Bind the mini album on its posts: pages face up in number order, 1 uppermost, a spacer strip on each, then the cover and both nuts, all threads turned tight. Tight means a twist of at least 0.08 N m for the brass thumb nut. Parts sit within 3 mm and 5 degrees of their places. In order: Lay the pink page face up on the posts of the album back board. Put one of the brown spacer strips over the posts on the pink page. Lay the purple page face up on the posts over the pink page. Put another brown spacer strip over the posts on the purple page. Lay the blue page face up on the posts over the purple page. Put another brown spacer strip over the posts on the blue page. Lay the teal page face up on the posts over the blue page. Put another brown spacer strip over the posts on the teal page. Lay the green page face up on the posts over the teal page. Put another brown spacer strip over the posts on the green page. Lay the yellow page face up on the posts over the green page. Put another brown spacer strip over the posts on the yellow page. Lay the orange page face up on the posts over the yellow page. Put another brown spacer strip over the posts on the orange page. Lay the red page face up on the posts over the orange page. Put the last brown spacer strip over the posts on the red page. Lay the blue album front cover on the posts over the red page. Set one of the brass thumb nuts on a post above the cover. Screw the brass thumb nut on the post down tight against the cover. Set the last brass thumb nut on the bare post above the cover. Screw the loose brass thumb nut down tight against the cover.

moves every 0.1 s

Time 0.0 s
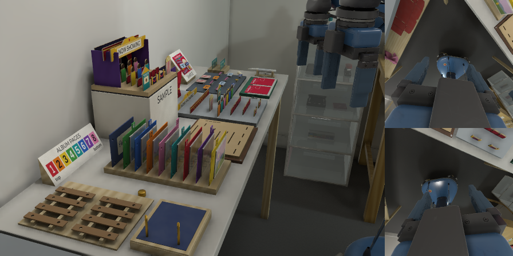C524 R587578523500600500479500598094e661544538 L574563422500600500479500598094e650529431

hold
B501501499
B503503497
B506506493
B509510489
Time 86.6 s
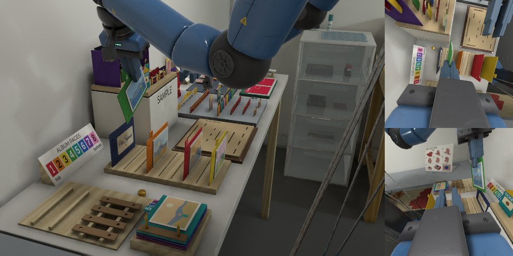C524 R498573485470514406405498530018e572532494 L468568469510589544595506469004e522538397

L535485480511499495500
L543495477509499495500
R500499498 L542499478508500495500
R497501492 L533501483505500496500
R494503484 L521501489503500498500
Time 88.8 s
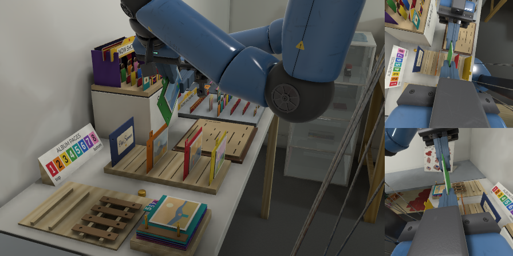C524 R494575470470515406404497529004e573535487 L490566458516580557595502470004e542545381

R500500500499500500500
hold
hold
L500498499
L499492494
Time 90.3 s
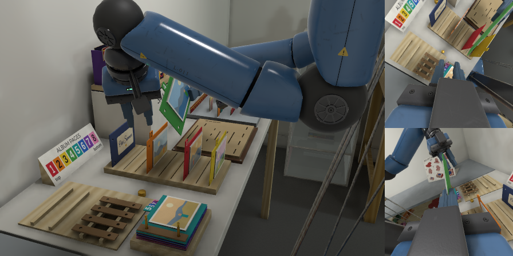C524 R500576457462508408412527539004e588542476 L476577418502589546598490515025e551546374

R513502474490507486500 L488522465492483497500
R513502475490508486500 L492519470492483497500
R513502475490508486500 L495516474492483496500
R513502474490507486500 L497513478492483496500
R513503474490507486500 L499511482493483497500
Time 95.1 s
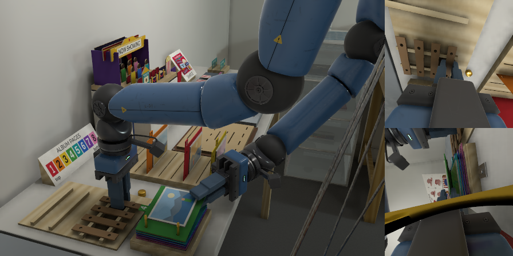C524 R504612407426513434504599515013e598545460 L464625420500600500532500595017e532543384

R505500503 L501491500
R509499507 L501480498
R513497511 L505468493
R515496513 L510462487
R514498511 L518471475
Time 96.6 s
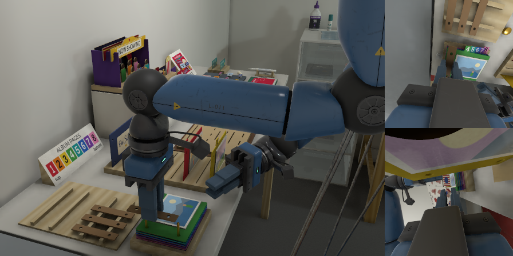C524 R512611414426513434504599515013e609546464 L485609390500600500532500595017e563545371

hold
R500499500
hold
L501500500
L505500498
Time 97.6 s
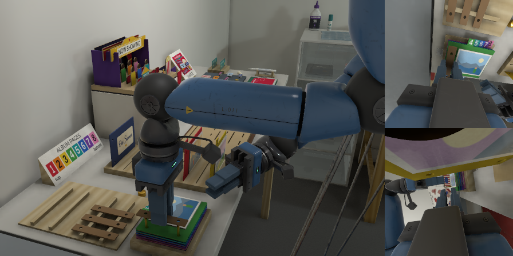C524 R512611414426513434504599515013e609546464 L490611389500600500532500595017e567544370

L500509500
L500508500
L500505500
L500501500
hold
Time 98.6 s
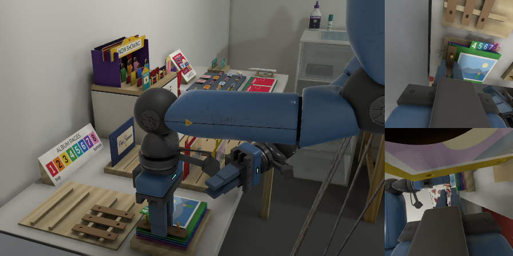C524 R512611414426513434504599515013e609546464 L490616389500600500532500595017e566544370

hold
hold
hold
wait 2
R502491502502499503505 L500489500500501500500
R504481505504497506500 L501478501500504500500
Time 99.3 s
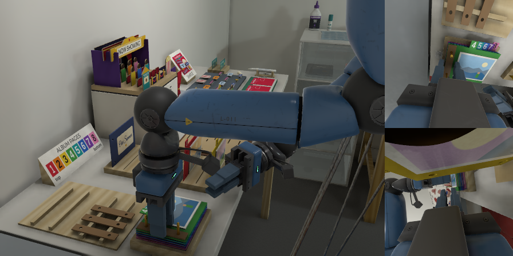C524 R512609414426512434502599516013e611546464 L489614389500600500532500595026e567544370

R507468508506495509500 L504473508500509501500
R509458510508494512500 L508472515500514501500
R509457513509493514500 L510479521500517500500
R507461515509493514500 L511488524500518500500
R502467518509493514500 L511491525500518501500
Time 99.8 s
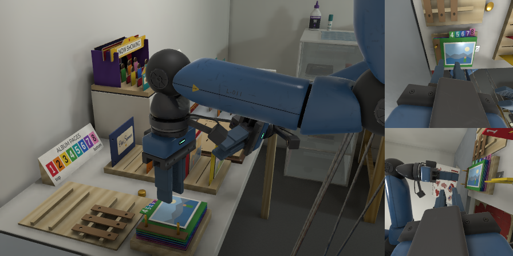C524 R516589420432507427478593529018e625545464 L494602398499600500556501583026e568544367

R499474521509493514500 L512492525500519501490
R496481524509493514500 L512492525500519500500
R495485526509493514500 L512491525500518500500
R493489528509493514500 L512491525500518500500
R491491530509493514500 L512492525500519500500
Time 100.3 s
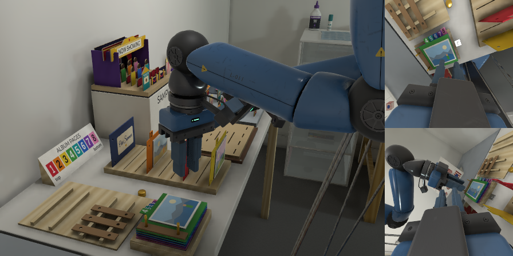C524 R514579434441504419450577540018e619545461 L500597412497600500582502558016e565544363

R491494531509493514500 L512492526500519501500
R490496531509493513500 L512493526500518501500
R489496531509493513500 L513494526500518500500
R490496531509493514500 L513494527500519500500
R490496531509493514500 L513494528500519500500
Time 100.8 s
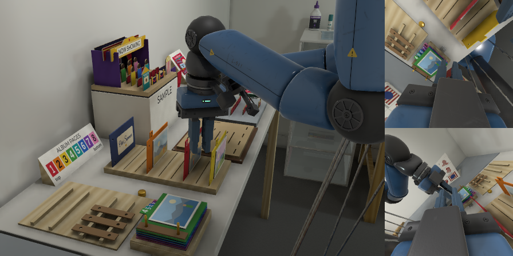C524 R509576452452504412426553542018e603545468 L507594426496600500597504525016e559545364

R490496532510493513500 L514496528500518500500
R490496532510493513500 L514497529500518500500
R490496532509493514500 L515498529500518500500
R490497532509493514500 L515499530500518500500
R490497532510493513500 L514500531500518500500
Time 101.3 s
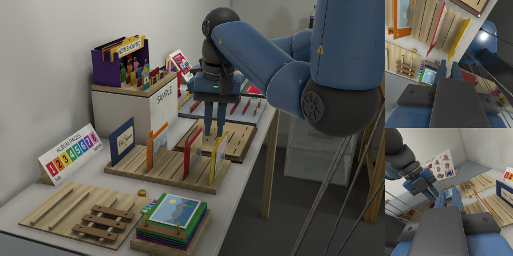C524 R503574470463508408410523538018e586541481 L515592443495600501599505489016e552546371

R490497531510493513500 L513506529500517500500
R490497530509494513500 L511513524500515501500
R492497524507495510500 L506522514500509500500
R495498515505496507500 L501528505
R498499507 L499526499501500500500
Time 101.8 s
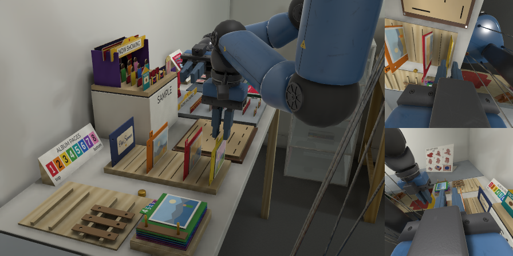C524 R498573484471514405404498530018e572532494 L519602454495600501595505468016e549546378

L499520499
L500510499
L500502500
R500500500
L500500500
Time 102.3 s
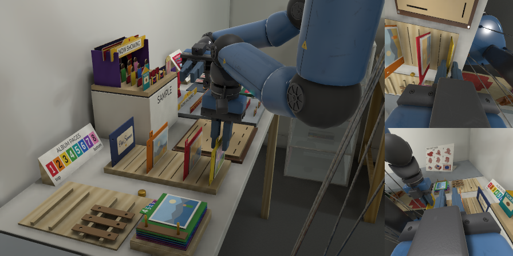C524 R498573484471514406404498529018e572531494 L519607453495600502595505468016e550546377

L500500500500500500484
hold
hold
hold
hold
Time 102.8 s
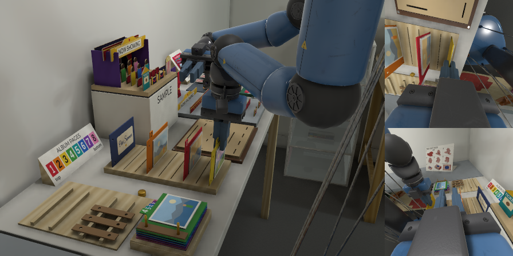C524 R498573484471514406404498529018e572531494 L519607453495600502595505468004e550546377

hold
hold
hold
L500491499
L501481499
L501469500503500499500
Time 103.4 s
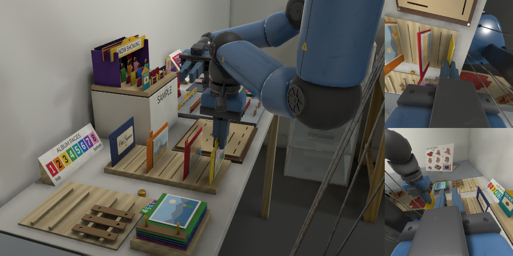C524 R497573484471515406404498529018e572532494 L518604452496600502595504469004e550546376

L502458503508501498500
L501458499512501497500
L500459496515501495500
L498459495516501494500
L496459495517501494500
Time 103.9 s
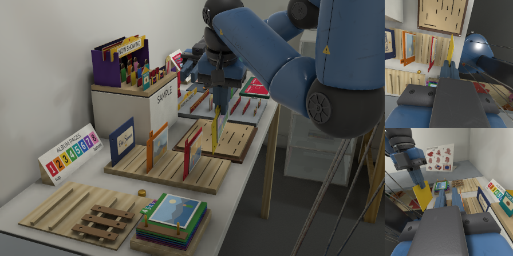C524 R498573485471514406404498529018e572531495 L519580451504596528595505468004e554545369

L492460497517501494500
L486464499516500494500
L473476504513500495500
L459489508510500496500
L452498510508499496500
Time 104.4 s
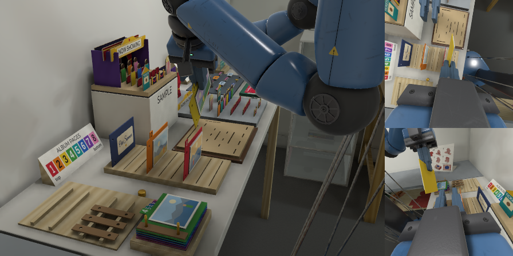C524 R498573484471514406404498529018e572531494 L504567452513585552595504469004e553546372

R498501499 L452501510507499496500
R496502492 L463501508505499498500
R495502484 L476501504503499499500
R494502477 L489500501
R493502474
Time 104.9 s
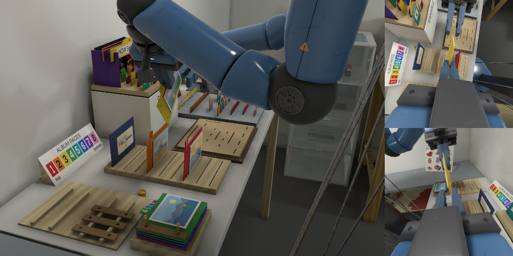C524 R495574477471515405404498529018e572533491 L489568455516580557595502470004e543545379

R494503477
R495503482
R496501491
hold
R500500500
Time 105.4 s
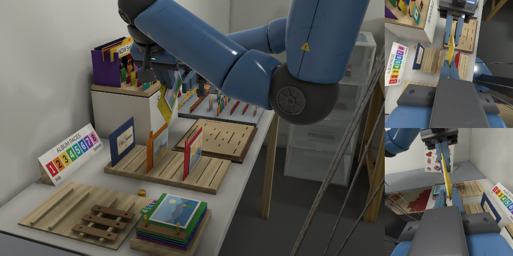C524 R493575470471515406404498529018e573534487 L489568455516580557595503470004e543545379

hold
hold
hold
R500500500501500500482
hold
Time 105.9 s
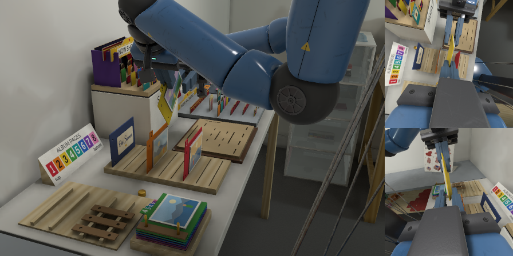C524 R493575470471515406404497529018e573534487 L489568455516580557595503470004e543545379

hold
hold
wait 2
L500500500500499500514
hold
hold
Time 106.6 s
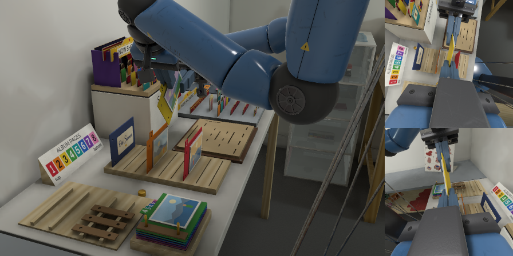C524 R493575470471515405404498529006e573534487 L489568455516580557595503470004e543545379

hold
hold
hold
L499495497
L498487491
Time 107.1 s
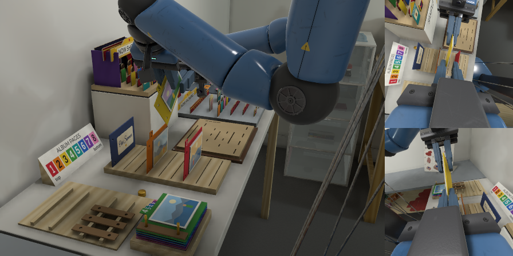C524 R493575470471515406404497529005e573534487 L489567455516581557595503470018e543545379

L494486481499497499507
L490491470497493498500
R501500497499501499500 L487502462496489497500
R504500492497502496500 L485514459494486497500
R507500485494504492500 L485522459493484497500
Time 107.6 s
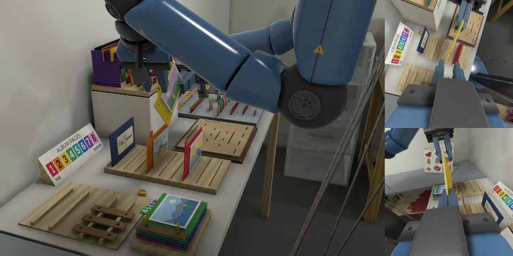C524 R494575469470514406405501531005e575535486 L483566438510583554599497486025e546546376

R511501478492506489500 L485525459493483496500
R513501475491507487500 L485525459493483496500
R514501474490508486500 L485524459492483497500
R513501474489508486500 L486523461492483497500
R513502474489507486500 L488521465493484496500
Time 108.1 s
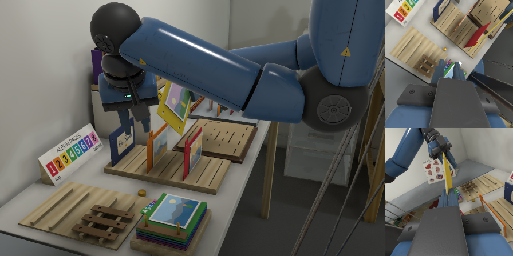C524 R501576456460507409414530541005e591543474 L475579415500590545598490519025e551546374

R513502474490507486500 L491518469493484496500
R513502474490507486500 L494516474492483497500
R513502474490507487500 L496514478492483497500
R513502475490507487500 L498511481493483496500
R513503475490507486500 L500510483493483496500
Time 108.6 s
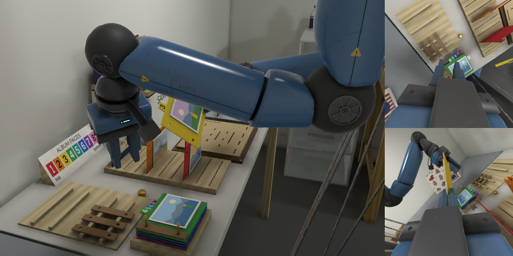C524 R508577441449503414432560543005e607546465 L472588401495595532585487551025e553546374

R512504475491508486500 L501509486492484497500
R511505475491508486500 L502507488492484497500
R510506475490507486500 L504506490493483496500
R508508476490507486500 L505506491493483496500
R506511477490507486500 L505506492493484496500
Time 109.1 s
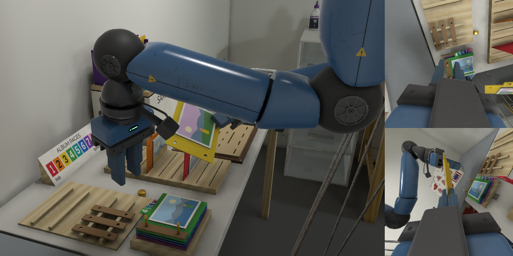C524 R514581427438504422458583538005e622545462 L474592394494599516564491577025e555546373

R503514478490507486500 L505505492493484496500
R500518479490507487500 L505505492493484496500
R495523480490507487500 L505505492494484497500
R489529482491507486500 L505505493494485497500
R487533483491507486500 L504504494495489497500
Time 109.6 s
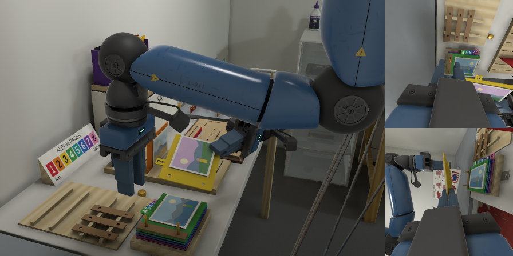C524 R512592415429508430487596524005e621545465 L477595390499600502537498593025e555546373

R486533485492507487500 L501502497498494499500
R489525488494505490500 L500500499499498500500
R494513493497502494500
R498505498499501498500 L501499500500500500500
hold
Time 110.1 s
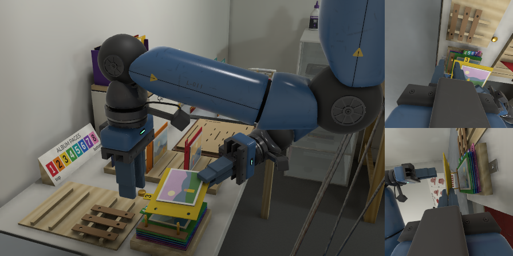C524 R507604410425513435504599515005e611546464 L477596389500600500531500595025e555546373

hold
hold
hold
R493500496 L495506507
R488501492 L489513516
